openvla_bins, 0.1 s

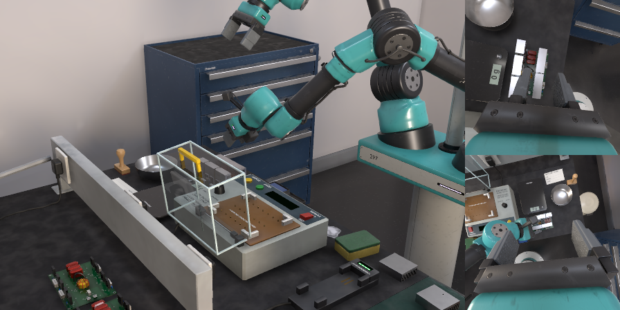R 14 -336 1588, -55 83 8, -52 -42 74, 94. L 6 -51 1663, -40 47 79, 80 -24 55, 40. Camera 761, 0 -92 -40

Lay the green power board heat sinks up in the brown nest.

128 128 128 128 128 128 255 127 131 132 128 128 128 108
